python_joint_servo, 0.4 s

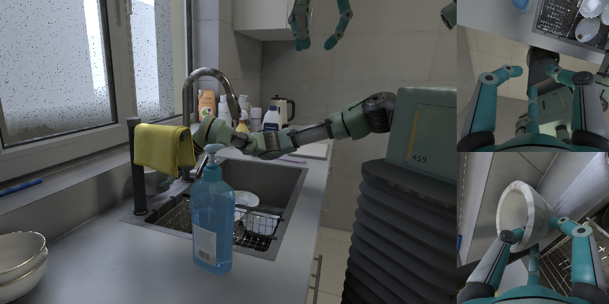R joints 54 44 -36 87 55 -109 -89, 657 -489 300, 54 -47 -70, -53 45 -72, 33, tips 0 2 141, 29 22 147, -30 21 148. L joints 142 -15 -117 30 -96 154 -109, 450 -69 686, 0 0 -100, 0 -100 0, 43, tips 0 32 147, 24 -14 147, -25 -14 147. Torso joints 325. Camera 799 368 635, -38 -88 -28, -92 39 2
right.servo_j([0.935, 0.775, -0.629, 1.519, 0.961, -1.896, -1.547])
right.gripper.move(0.033)
right.move_thumb(0.000, 0.002, 0.141)
right.move_index(0.029, 0.022, 0.147)
right.move_middle(-0.030, 0.021, 0.148)
left.servo_j([2.476, -0.257, -2.046, 0.525, -1.672, 2.690, -1.907])
left.gripper.move(0.043)
left.move_thumb(0.000, 0.032, 0.147)
left.move_index(0.024, -0.014, 0.147)
left.move_middle(-0.025, -0.014, 0.147)
torso.move(0.325)

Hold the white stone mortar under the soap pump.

right.servo_j([0.933, 0.776, -0.628, 1.529, 0.957, -1.900, -1.542])
right.gripper.move(0.018)
right.move_thumb(0.000, 0.011, 0.134)
right.move_index(0.025, 0.014, 0.146)
right.move_middle(-0.025, 0.013, 0.146)
left.servo_j([2.477, -0.253, -2.040, 0.532, -1.671, 2.684, -1.898])
left.gripper.move(0.026)
left.move_thumb(0.000, 0.022, 0.147)
left.move_index(0.016, -0.009, 0.147)
left.move_middle(-0.017, -0.010, 0.147)
